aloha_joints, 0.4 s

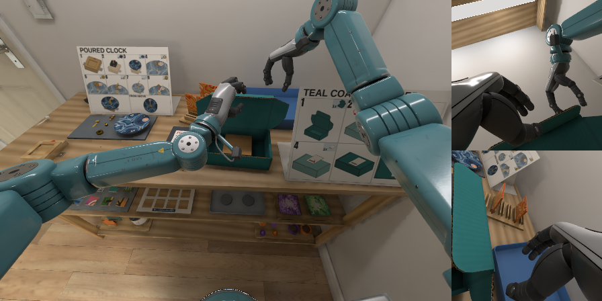R joints 90 24 -33 57 53 -90 -12, 690 -259 233, -3 -4 -100, 89 46 -5, 54, tips 16 12 124, 21 81 125, 4 81 125. L joints 81 17 -86 102 -35 -50 110, 594 -115 246, 68 -62 -40, -43 10 -90, 24, tips 15 -27 124, 21 -66 125, 4 -66 125. Torso joints 231. Base. Camera 179 -12 484, 68 -10 -73, -14 -99 0
[1.411, 0.296, -1.501, 1.776, -0.610, -0.871, 1.920, 0.25, 0.015, -0.027, 0.124, 0.021, -0.066, 0.125, 0.004, -0.066, 0.125, 1.565, 0.419, -0.572, 0.998, 0.919, -1.575, -0.209, 0.57, 0.016, 0.012, 0.124, 0.021, 0.081, 0.125, 0.004, 0.081, 0.125, 0.231, 0.000, 0.000, 0.000]

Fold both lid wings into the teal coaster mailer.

[1.383, 0.202, -1.512, 1.676, -0.725, -0.865, 1.951, 0.24, 0.015, -0.027, 0.124, 0.021, -0.066, 0.125, 0.004, -0.066, 0.125, 1.563, 0.418, -0.572, 0.996, 0.919, -1.572, -0.211, 0.57, 0.015, 0.012, 0.124, 0.021, 0.082, 0.125, 0.004, 0.082, 0.125, 0.231, 0.000, 0.000, 0.000]
